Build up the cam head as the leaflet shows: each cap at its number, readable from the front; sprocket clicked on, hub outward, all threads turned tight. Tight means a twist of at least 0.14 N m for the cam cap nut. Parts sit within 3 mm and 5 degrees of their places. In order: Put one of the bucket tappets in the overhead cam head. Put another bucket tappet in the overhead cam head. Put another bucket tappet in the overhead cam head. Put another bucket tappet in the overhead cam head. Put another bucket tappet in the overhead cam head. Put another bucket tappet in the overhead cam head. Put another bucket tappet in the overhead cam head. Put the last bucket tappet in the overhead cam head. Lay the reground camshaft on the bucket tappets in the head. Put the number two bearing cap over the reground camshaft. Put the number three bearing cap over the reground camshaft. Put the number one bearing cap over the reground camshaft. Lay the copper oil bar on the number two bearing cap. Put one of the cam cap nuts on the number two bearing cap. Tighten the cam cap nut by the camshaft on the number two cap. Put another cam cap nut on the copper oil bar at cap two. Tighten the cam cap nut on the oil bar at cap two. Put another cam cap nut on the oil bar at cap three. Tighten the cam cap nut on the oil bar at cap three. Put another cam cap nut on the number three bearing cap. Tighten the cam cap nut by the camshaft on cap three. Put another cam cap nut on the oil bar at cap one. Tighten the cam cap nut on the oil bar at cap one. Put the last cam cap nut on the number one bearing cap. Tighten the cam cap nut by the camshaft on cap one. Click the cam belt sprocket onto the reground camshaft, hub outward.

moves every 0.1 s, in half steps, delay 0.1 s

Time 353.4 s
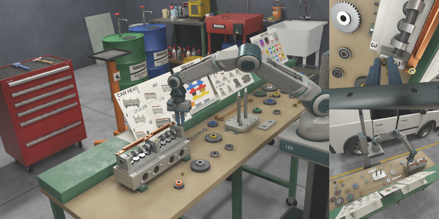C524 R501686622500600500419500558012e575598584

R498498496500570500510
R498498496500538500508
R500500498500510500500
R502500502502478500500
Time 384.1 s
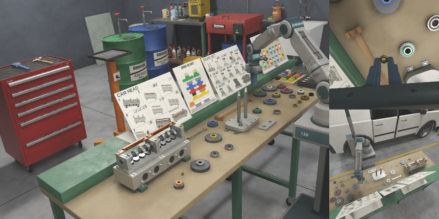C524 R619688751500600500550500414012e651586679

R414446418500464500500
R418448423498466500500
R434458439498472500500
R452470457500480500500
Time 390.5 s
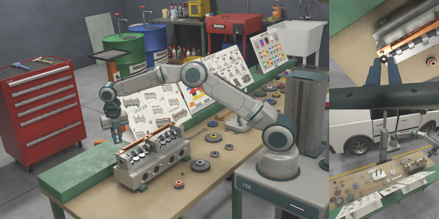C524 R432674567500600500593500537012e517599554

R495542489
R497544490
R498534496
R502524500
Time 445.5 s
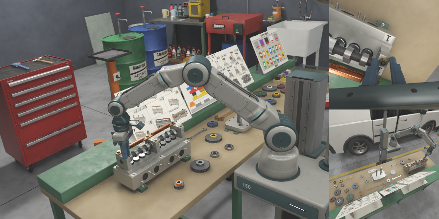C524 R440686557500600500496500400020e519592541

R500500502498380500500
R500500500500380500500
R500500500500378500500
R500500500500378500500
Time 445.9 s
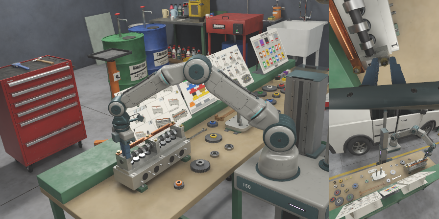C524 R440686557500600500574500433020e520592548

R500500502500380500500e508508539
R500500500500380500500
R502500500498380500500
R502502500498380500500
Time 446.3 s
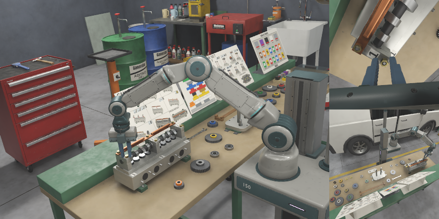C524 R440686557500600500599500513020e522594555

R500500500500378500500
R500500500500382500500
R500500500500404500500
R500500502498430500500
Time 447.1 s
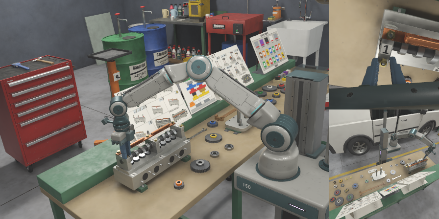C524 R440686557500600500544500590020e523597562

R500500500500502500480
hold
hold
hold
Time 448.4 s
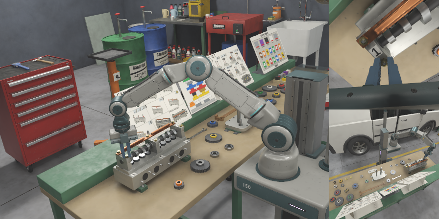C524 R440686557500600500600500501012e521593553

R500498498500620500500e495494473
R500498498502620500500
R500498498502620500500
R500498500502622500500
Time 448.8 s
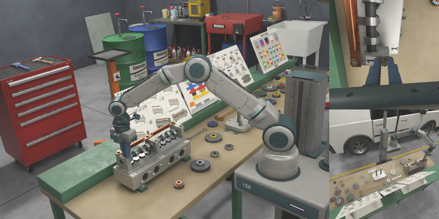C524 R441686557500600500566500425012e520592546

R500498500500622500500
R498498498500620500500
R498498498500620500500
R498498498502620500500
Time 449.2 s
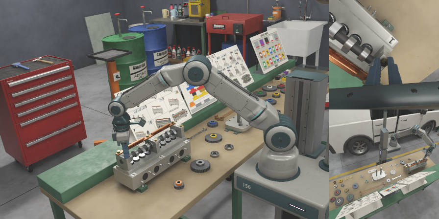C524 R441687558500600500484500401012e519592540

R498498498502620500500
R498498498500620500500
R498498498500622500500
R498498498500622500500
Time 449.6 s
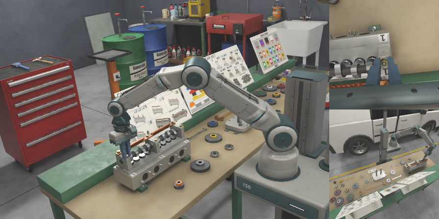C524 R441687558500600500414500448012e517593533

R498498498502620500500
R498498498502620500500
R498498498500620500500e493508473
R498498496500618500500
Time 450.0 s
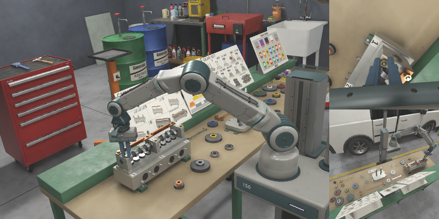C524 R441687558500600500405500533012e515594526

R498498496500598500500
R498498496500570500510
R498498496500538500508
hold
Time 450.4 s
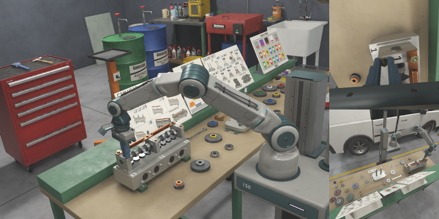C524 R440686557500600500443500582022e514596522

hold
R502500502500496500500
R502500502500476500500
R502500502500450500500
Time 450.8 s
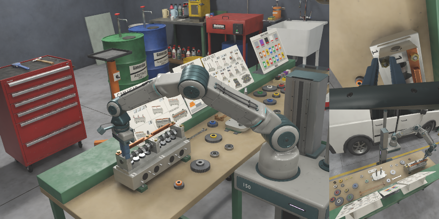C524 R440686557500600500443500582020e514596523

R500500502500416500500
R500500500500392500500
R500500502500382502500
R502500500500380500500
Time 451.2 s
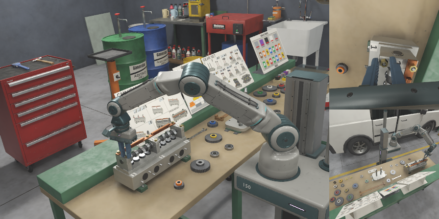C524 R440687557500600500405500532020e516594528

R502498500500380500500
R500500500498378500500
R500500500498378500500
R500500500500380500500e510494537
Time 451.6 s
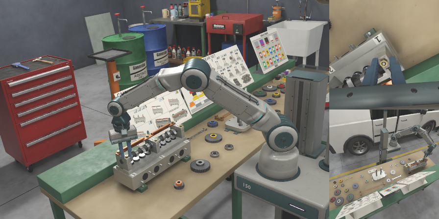C524 R440687558500600500415500448020e517592534

R500500498500380500500
R502500500500380500500
R500500502500378500500
R500500500500378500500
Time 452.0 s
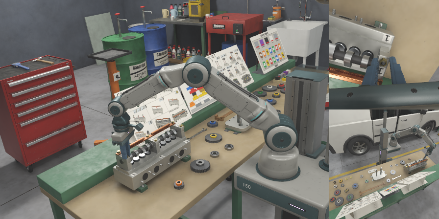C524 R440687557500600500485500401020e519592541

R500500500498380500500
R502500500498380500500
R502500502500380500500
R502500502500380500500
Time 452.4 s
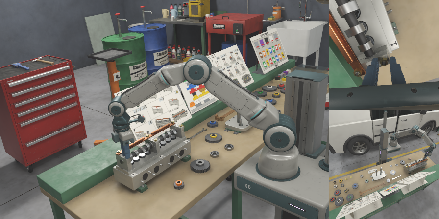C524 R440686557500600500566500425020e521592548

R500500500500380500500
R500500500500378500500
R500500500500378500500e506512537
R500502500500380500500
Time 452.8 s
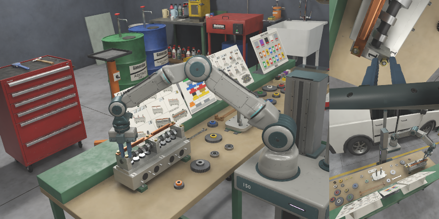C524 R441686557500600500600500503020e522594555

R500502502498380500500
R500500500498382500500
R500500500500404500500
R500500500500430500500
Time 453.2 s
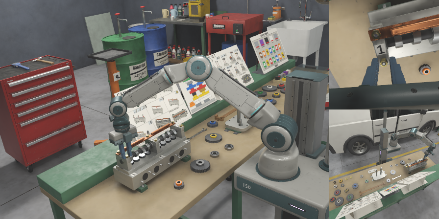C524 R440687557500600500564500577020e523596561

R500498498500462500500
R502500500500486500500
hold
R500500500
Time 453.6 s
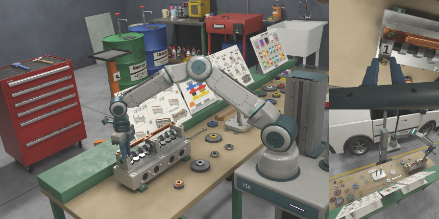C524 R441687557500600500544500590020e523597562

R500498500500500500480
R500500500
hold
hold
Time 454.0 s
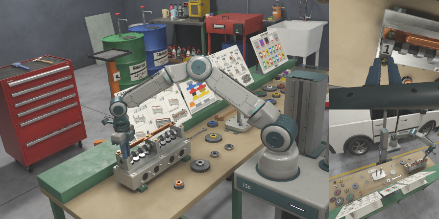C524 R440686557500600500544500590012e523597562

R502500502500506500500
R502500502500524500500
R502500502500548500500
R502500502500578500500
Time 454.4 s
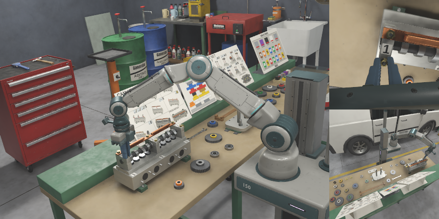C524 R440686557500600500554500584012e523596561

R502500502500604500500
R500500502502614500500
R500500502502616498500
R500500502502618498500
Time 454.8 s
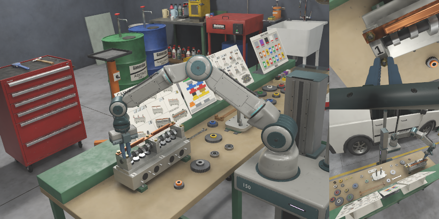C524 R440687557500600500596501528012e522594555

R500500500502616500500
R500498500502616500500e495492475
R500498500500616500500
R500498500500616500500
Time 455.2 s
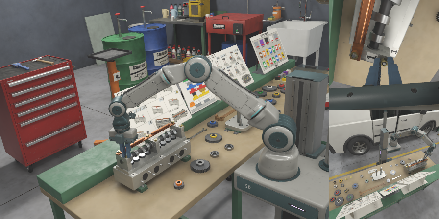C524 R440687557500600500585500447012e521592549

R500498500502614500500
R500498498502616500500
R500498498500616500500
R500498498500616500500
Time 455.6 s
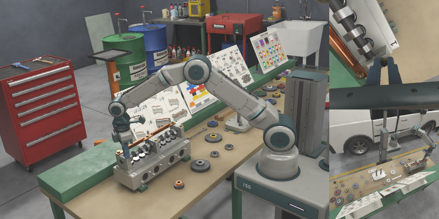C524 R441687558500600500517500401012e519592542

R500498498500614500500
R500498498500614500500
R500498498500616500500
R498498498500616498500
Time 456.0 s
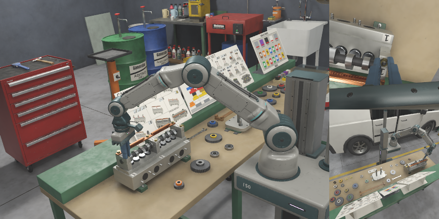C524 R441687558500600500439499421012e518592536

R498498498500616498500
R498498498502614500500
R498498498502610500500
R498498498500592500500
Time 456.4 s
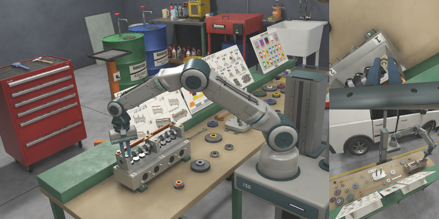C524 R441687558500600500400500492012e516593529

R498498496500572500500
R498498496500558500500
R498498496500554500500
R498498496500552500500
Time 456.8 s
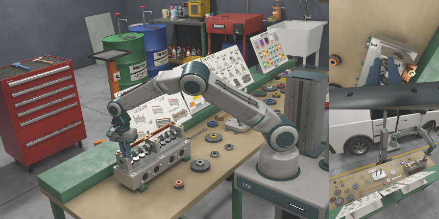C524 R441687558500600500409500542012e515595526

R498498496500552500500
R498498496500552500500
R498498496500550500500
R498498496500532500500
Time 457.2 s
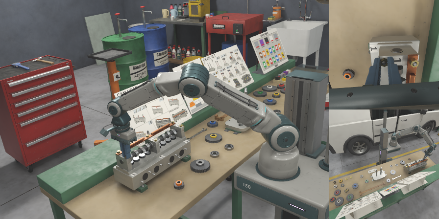C524 R441687558500600500431500573012e514596523

hold
R500500500500500500500
hold
hold
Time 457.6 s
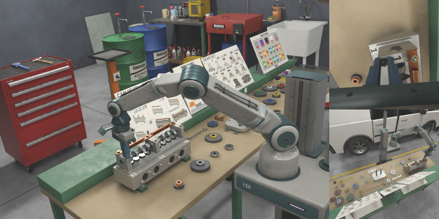C524 R441687558500600500438500579012e514596523

hold
R500500498
R500500498500500500510
hold
hold
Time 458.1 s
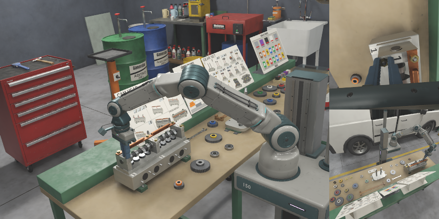C524 R441687558500600500438500578022e514596522

hold
R506472503
R517450506500500500508
R552456520500498500500
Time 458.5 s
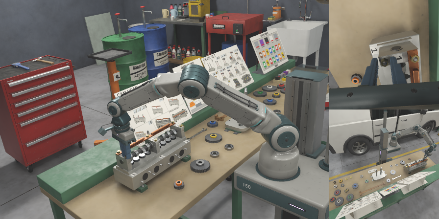C524 R441683558500600500438500578030e516593522

R589484536500496500508
R614496546500494500500
R621498549500494500508
R622500547500494500500
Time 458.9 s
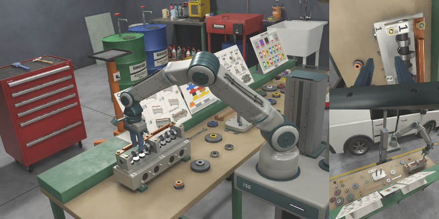C524 R460680566500600500435500576046e529580524

R618506547500494500503
R606524542
R594548538500496500500
R592572538500496498500
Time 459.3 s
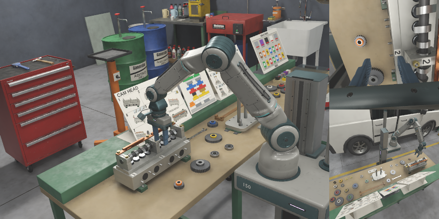C524 R483683575499600500433499574049e538573529

R600586541500494498504
R602588541
R598584541500496500500
R594584538500496500500
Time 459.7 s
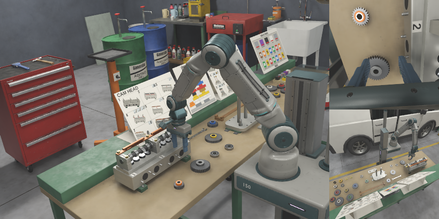C524 R504700583500600500430500572053e537575539

R589582536500496500500
R564568525500496500500
R535548514500498500503
R512524503
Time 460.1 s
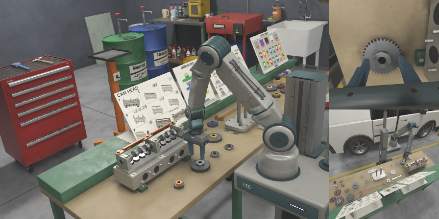C524 R519716590500600500428500569053e535580553

hold
R500500500
hold
hold
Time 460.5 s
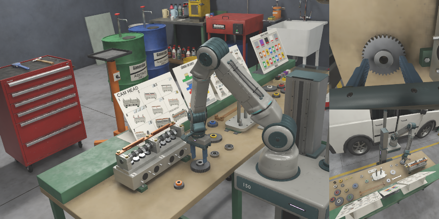C524 R520718590500600500428500569056e535580554

hold
R502514500
R506528503
R504532502
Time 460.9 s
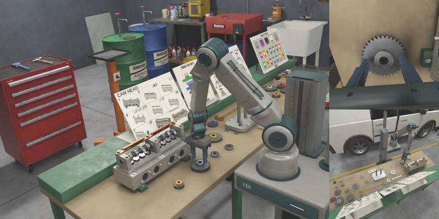C524 R521721590500600500428500570056e534582556

R502526500
R500514500
hold
hold
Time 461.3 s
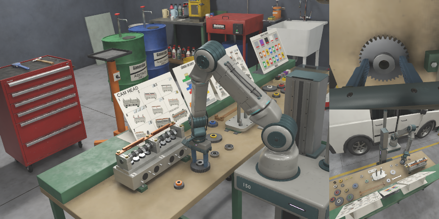C524 R521724590500600500428500570056e533584558

R500500500500500500460
R500500500500500500460
R500500498500500500460
R500500500500500500490
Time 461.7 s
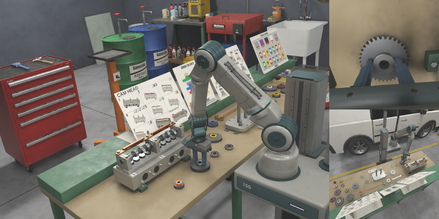C524 R521724590500600500428500570039e533584558

R500500500500500500490
R500500500500500500490
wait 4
R500470500e516480484
R498434502
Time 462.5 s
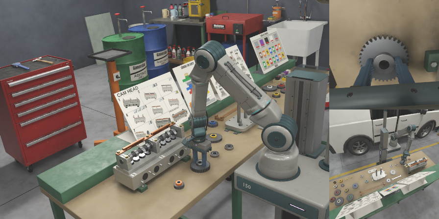C524 R521722590500600500428500570038e534583557

R487398507
R475378509
R458370516
R448372521
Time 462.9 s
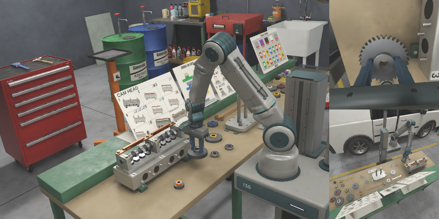C524 R516699592500600500428500570039e543572544

R439370526
R437372527
R449404523
R466448514
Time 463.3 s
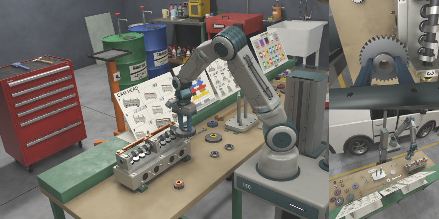C524 R504675597500600500428500570039e548569538

R483482506
hold
hold
hold
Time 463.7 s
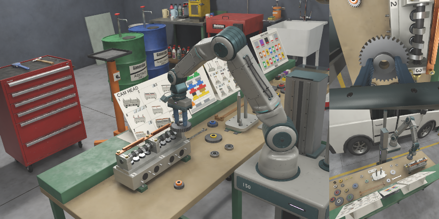C524 R502673598500600500428500570039e547569538

B499500500
B493500500
R502496500 B481500500
B466500500
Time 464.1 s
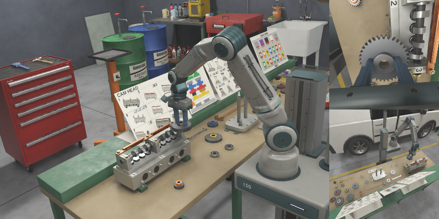C524 R503673600500600501428500569039e549569540

B454500500
B444500500
B438500500
B435500501
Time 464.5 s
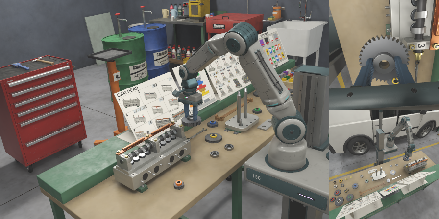C524 R519673616500600500428500569039e565569556

B437500501
B441500501
B448500501
B458500501
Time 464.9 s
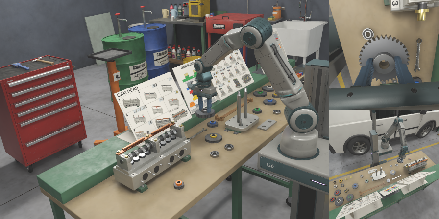C524 R537673633500600500428500569039e582569573

B471500501
B486500500
hold
hold
